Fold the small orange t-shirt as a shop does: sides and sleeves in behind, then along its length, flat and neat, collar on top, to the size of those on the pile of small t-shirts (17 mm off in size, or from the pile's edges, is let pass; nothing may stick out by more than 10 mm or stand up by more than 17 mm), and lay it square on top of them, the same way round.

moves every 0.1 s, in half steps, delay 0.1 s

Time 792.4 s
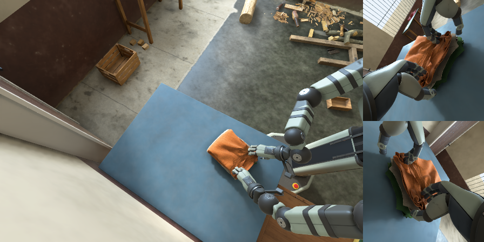C567 R586709289494600502407494535044t512513604i517569605m504569605r490566603e639668345 L565710263497600505543506410043t512488605i518431606m503431605r489431602e608605234

Ri500491500m500497501e504508517 Li499503500m500504500r500502500
R506504501 Li499503500r501502500
Rt500498500i499494500m500500501r500503500e504508517 Lt500502500i500501500m500501500r501499500
R507506499499498496500 L503498497499500498500
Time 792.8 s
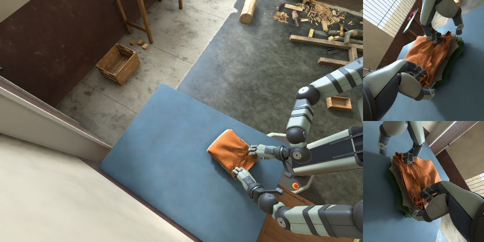C567 R586709289494600502407494535042t513513604i518567606m504567606r490566603e639670348 L565710264497600505543506410041t512488605i517433606m503434605r490433602e608605234

R508506501498498494500m500501500 L503498497496500498500m499500499
Lm499500499r500498500
R506506501m499500499 Li500500499
R506506501 Lr500499499
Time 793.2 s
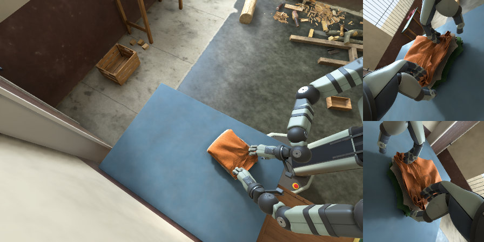C567 R586709289496600501406496535046t512511604i518569606m503569605r489569603e640671349 L565710263498600504543504410045t512489605i518432605m503432605r489431602e608604235

Ri499492499
Rt500498500i499494499m500501500r500502500 Lt500502500i499499500m500499500r500498500
R508506501500498500500t500497500i500495499m500502500r500503500 L503500497t500503500i499498501m500498500r501496500
R513506500501496502500t500498500r500502500 L506500495503500500500t500502500i499499501r501497500
R516508497503496503500t500496500i500497500m500505500r500504500 L509500492505500503500t500504500i499497500m500496499r501494500
R516508497501496504500t500498500i499496500m501502500r500501500 L508502491505498503500t501502500m499498500r500496500
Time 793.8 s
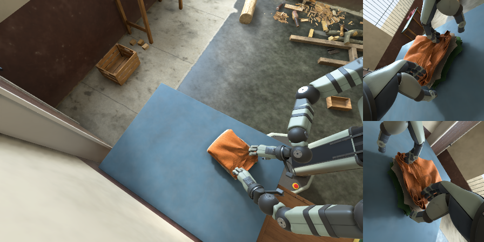C567 R587709288495600501406494533050t512509604i518571605m503571605r489571603e640671350 L565710263498600505543505410050t512491605i518429606m503429605r490428602e608605234

R517508496501496504500t500495500i499499500m501504500r500504500 L508502488505498503500t501505500i500495500m499495500r500494500
R520508496501496504500t500498500i499496500m501500500r500501500 L508502488504500502500t500503500i500498500m499498500r500497500
R522508495501496504500t500496500i499499500m500503500r500504500 L510502490504500502500t500505500i500496500m499495500r501494500
R519508495501494504500t500498500i500498501m500499500r500502500 L510502490505500503500t500503500m499498500
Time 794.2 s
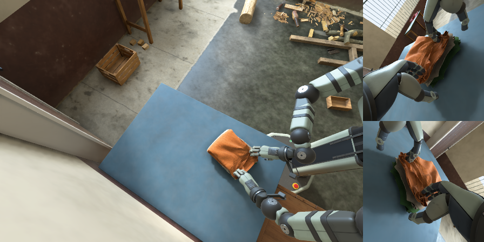C567 R589710288490600503406490531059t512505604i517574605m503578605r489574603e640671351 L567711260496600508543509410059t513495605i518423605m503423605r489423602e609606231

R519508495503494503500t500495500i500501501m500501500r500505500 L510502490505500503500t500506500i499495500m499495500r501493500
R519506495503496503500t500498500i500498501m500497500r500502499 L510502490504500502500t500503500m499498499r500496500
R519506495501496504500t500495500i500500501m501499501r500504499 L508502491504500502500t500505500i500495500m499496499r500494499
R517508496500496503500t500497500m501497501 L508502491504500502500
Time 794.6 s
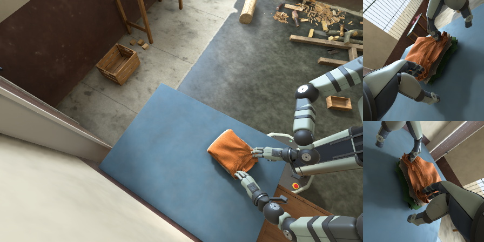C567 R593711287487599504405486528068t512501604i517580605m503583604r489578602e639671351 L568711258494599512543513411071t513501605i517417605m503416605r490416602e610608228

R516508497500496503500t500495500i500503500m501500501r500506500 L508502491504500502500t500504500i500496500m500497500r501495499
R517508496500496503500t501498500i500501500m501497501r500503500 L508502491504500502500t500503500
R517508496501496504500t501495500i500504500m501498501r500505500 L510504490505500503500t500503499i500498499m499499500r501496500
R516506495t500497500i499502500m501495501r500502500 L510504490t500503499i500498499m499499500r501496500
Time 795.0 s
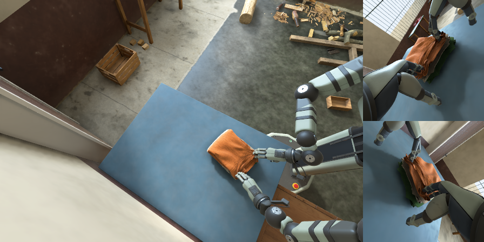C567 R595712286483598504405482526077t512496604i518583605m503589605r489583602e639670352 L569712256493599515542517411080t512506605i518412605m504411604r490411601e611610225

R515506496500498503500t500496499i499503499m501497501r500505500 L508502494504498502500t500503499i500497499m499499501
R515506496500496503500m501495501r500503500 L508502494504498502500t500502500m499501501r501499501
R513506497501496504500t500496499i499504498m500496501r500504500 L506502495504500502500t500503499i500495498m499501501r500499501
R512504498501496504500i499505498m500495502 L506500495504500502500
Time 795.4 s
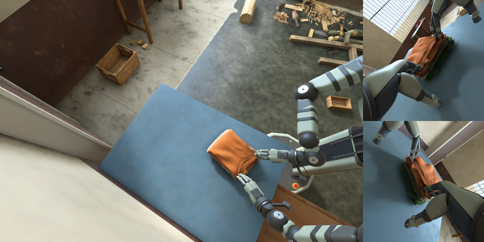C567 R597712285480598505405479524081t513492604i518586605m504591605r489588602e639670352 L571713254491598518542520412080t512509604i518411604m504408605r490408601e612612222

Li500498499m499502501
Ri500505498 Lm499503501r501501500
Rm501492501 Lm499504501r501502500
Li500498499m499504500
